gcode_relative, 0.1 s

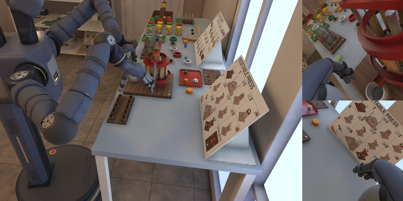R 479 -248 203, 0 0 -100, 100 0 0, 96, tips 15 -12 123, 21 106 124, 4 106 125, -13 107 122, -28 104 102. L 483 126 116, 1 -1 -100, -58 -81 0, 60, tips 15 -9 124, 24 -84 126, 7 -84 125, -10 -41 63, -21 -39 56. Base. Camera 406 -992 689, 15 80 -59, 99 -15 4

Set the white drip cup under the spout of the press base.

T2 G91 G1 X-10.3 Y2.6 Z18.1 A0.0 B0.0 C0.0 S60.6
T2 M100 (little) -0.1 0.9 0.4
